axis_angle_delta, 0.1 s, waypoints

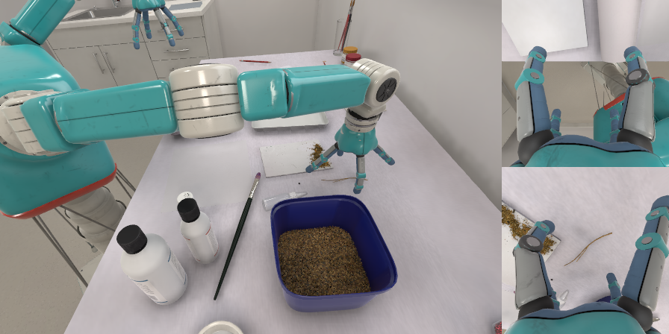R 516 -640 34, 2 0 -100, -67 -74 -1, 111, tips 0 -62 124, 96 0 109, 0 63 124, -93 0 111. L 418 -36 262, 0 0 -100, 0 -100 0, 126, tips 0 73 123, 73 0 123, 0 -73 123, -73 0 123. Camera 88 -803 444, 46 57 -68, 72 -69 -8

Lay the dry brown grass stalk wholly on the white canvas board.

right position: 0.1 -0.1 -1.2; rotation: 0.00 0.38 0.93 1.9; gripper: 9.3; thumb: 0.0 0.7 -0.1; index: 0.0 0.0 0.0; middle: 0.0 -1.3 0.0; ring: -0.3 0.0 -0.2
left position: 0.0 0.0 0.0
